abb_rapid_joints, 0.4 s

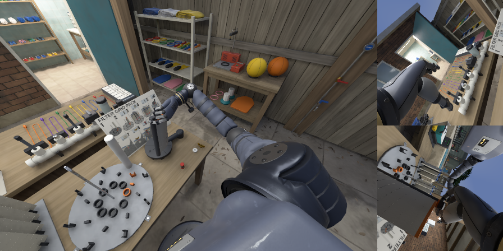R joints 33 38 -11 85 116 -90 -146, 552 -200 1068, 58 75 -31, -79 62 1, 2, tips 17 42 121, 14 74 123, 6 45 63, -10 43 56, -22 42 51. L joints 62 39 -33 76 61 -53 -18, 750 290 1154, 50 -4 -87, -75 49 -45, 96, tips 15 12 123, 21 -106 124, 4 -106 125, -13 -107 122, -28 -104 102. Torso joints 750. Base. Head -40 46. Camera 112 -52 1463, 53 -45 -72, -64 -77 0
T_ROB_R: MoveAbsJ [33.2,37.9,-11.4,84.8,116.0,-90.1,-146.0], vmax, fine, tool0;
T_ROB_R: g_MoveTo 2.1;
T_ROB_R: Set_thumb [16.7,42.4,121.2];
T_ROB_R: Set_index [14.2,74.2,122.7];
T_ROB_R: Set_middle [6.5,44.6,63.1];
T_ROB_R: Set_ring [-9.9,42.5,55.8];
T_ROB_R: Set_little [-22.2,41.5,50.5];
T_ROB_L: MoveAbsJ [62.2,39.4,-33.2,75.7,61.3,-53.1,-18.4], vmax, fine, tool0;
T_ROB_L: g_MoveTo 96.0;
T_ROB_L: Set_thumb [15.0,12.0,123.1];
T_ROB_L: Set_index [21.1,-105.7,124.2];
T_ROB_L: Set_middle [4.0,-106.2,125.3];
T_ROB_L: Set_ring [-12.6,-106.9,121.5];
T_ROB_L: Set_little [-28.2,-104.4,102.2];
Set_torso [750.4];
Set_base [0.0,0.0,0.0];
Set_head [-40.0,46.0];

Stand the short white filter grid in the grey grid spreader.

T_ROB_R: MoveAbsJ [33.6,33.7,-15.6,90.7,113.9,-87.9,-142.5], vmax, fine, tool0;
T_ROB_R: g_MoveTo 0.0;
T_ROB_R: Set_thumb [19.8,77.2,98.4];
T_ROB_R: Set_index [28.2,12.0,81.6];
T_ROB_R: Set_middle [6.5,44.7,63.0];
T_ROB_R: Set_ring [-10.0,42.7,55.7];
T_ROB_R: Set_little [-21.8,41.6,50.4];
T_ROB_L: MoveAbsJ [62.1,39.5,-33.2,75.8,61.3,-53.0,-18.4], vmax, fine, tool0;
